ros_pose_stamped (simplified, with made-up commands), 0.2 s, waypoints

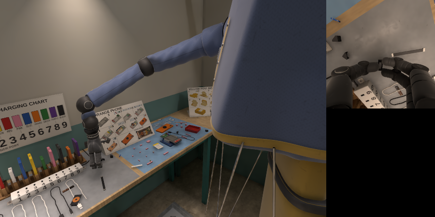R 791 -31 59, 1 0 -100, -50 87 -1, 5, tips 0 -15 159, 15 12 160, -15 12 160. Base. Camera 155 648 676, 30 -89 -33, -95 -30 -5
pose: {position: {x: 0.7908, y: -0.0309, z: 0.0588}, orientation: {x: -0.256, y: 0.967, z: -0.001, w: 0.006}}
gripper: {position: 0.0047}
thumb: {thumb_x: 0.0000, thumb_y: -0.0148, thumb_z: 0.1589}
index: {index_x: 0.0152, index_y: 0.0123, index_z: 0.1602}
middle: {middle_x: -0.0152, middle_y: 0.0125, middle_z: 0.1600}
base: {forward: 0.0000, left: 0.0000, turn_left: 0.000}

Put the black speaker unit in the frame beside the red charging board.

pose: {position: {x: 0.7476, y: -0.0811, z: 0.0588}, orientation: {x: -0.292, y: 0.956, z: 0.000, w: 0.000}}
gripper: {position: 0.0000}
thumb: {thumb_x: 0.0000, thumb_y: -0.0092, thumb_z: 0.1558}
index: {index_x: 0.0152, index_y: 0.0078, index_z: 0.1586}
middle: {middle_x: -0.0152, middle_y: 0.0095, middle_z: 0.1584}
